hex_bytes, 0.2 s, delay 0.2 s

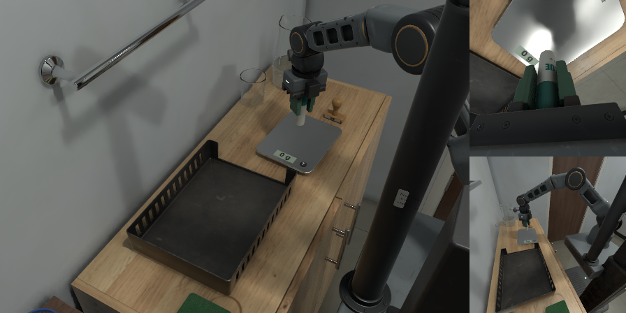R 172 678 920, 0 100 0, 92 0 40, 25. Camera 821, 0 68 73, 100 0 0

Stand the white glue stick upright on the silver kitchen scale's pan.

82583189D800800800FFE
